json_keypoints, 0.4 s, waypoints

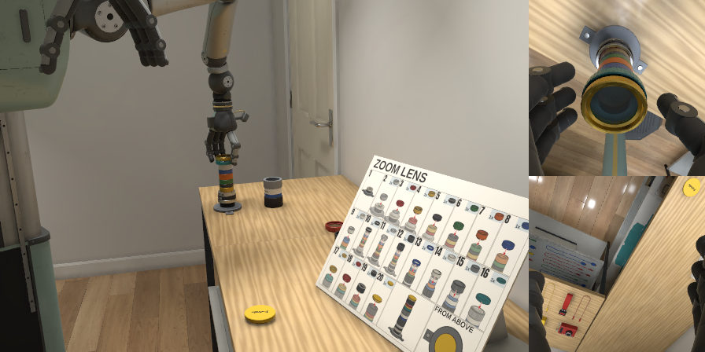R 515 45 1348, 0 0 -100, 0 100 0, 126, tips 0 -75 145, 23 74 147, 0 74 147, -23 74 147. L -126 681 1014, -1 0 -100, 100 -4 -1, 72, tips 0 45 144, 23 -43 146, 0 -44 146, -23 -44 146. Base. Camera 1231 -270 1363, -75 61 -24, 64 77 -5
{"right": {"points": [514.7, 45.2, 1468.1, 514.5, -28.0, 1348.2, 514.6, 118.1, 1348.0], "thumb": [0.0, -75.3, 145.1], "index": [23.0, 73.6, 146.7], "middle": [0.0, 73.6, 146.7], "ring": [-23.0, 73.6, 146.7]}, "left": {"points": [-125.2, 682.1, 1133.7, -80.1, 679.4, 1013.4, -171.7, 683.5, 1013.9], "thumb": [0.0, 45.4, 144.5], "index": [23.0, -43.3, 146.3], "middle": [0.0, -44.0, 146.3], "ring": [-23.0, -43.8, 146.5]}, "base": [0.0, 0.0, 0.000]}

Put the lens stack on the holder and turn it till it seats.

{"right": {"points": [514.9, 45.3, 1468.0, 514.6, -27.9, 1348.1, 514.7, 118.2, 1347.9]}, "left": {"points": [-125.2, 680.3, 1132.8, -83.7, 662.3, 1012.5, -168.6, 697.4, 1013.1], "thumb": [0.0, 45.7, 144.5], "index": [23.0, -43.0, 146.3], "middle": [0.0, -44.4, 146.7], "ring": [-23.0, -44.3, 146.5]}, "base": [0.1, 0.0, 0.000]}
